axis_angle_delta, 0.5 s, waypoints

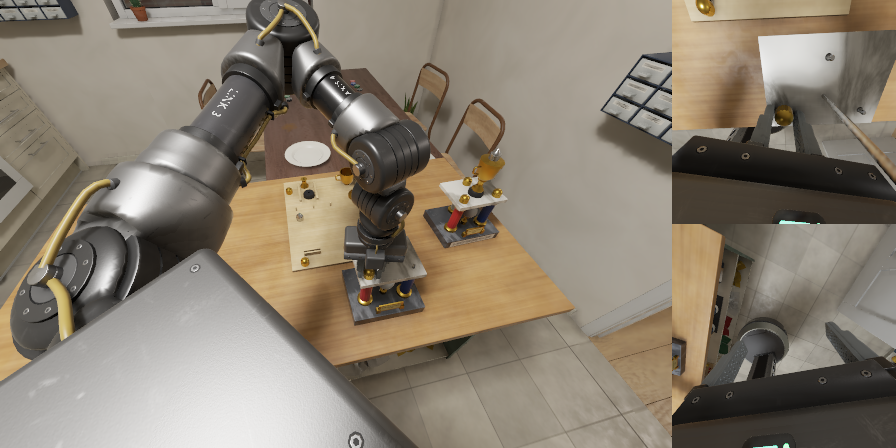R 527 -352 265, 0 0 -100, 0 -100 0, 110. L 381 190 159, 0 0 -100, 60 -80 0, 28. Base. Head 41 48. Camera 110 51 637, 51 44 -74, 65 -76 0

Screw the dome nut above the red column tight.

right position: 0.0 0.0 0.0
left position: 0.0 0.0 0.0; rotation: 0.00 0.00 -1.00 44.1; gripper: 1.3
base: 0.0 0.0 0.0
